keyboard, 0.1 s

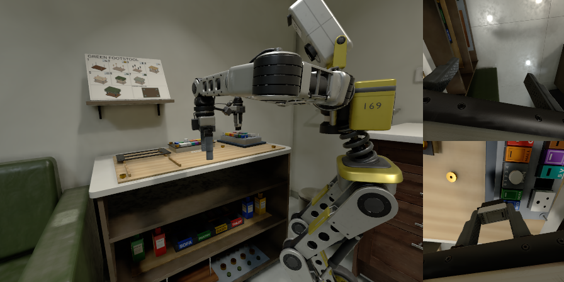R 171 121 1241, 0 100 0, 65 0 76, 43. L -23 149 623, 0 100 0, 18 0 -98, 110. Base. Camera 1075, -1 18 98, 100 4 0

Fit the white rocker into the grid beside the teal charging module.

R> d4 r2 w5 q9 x10
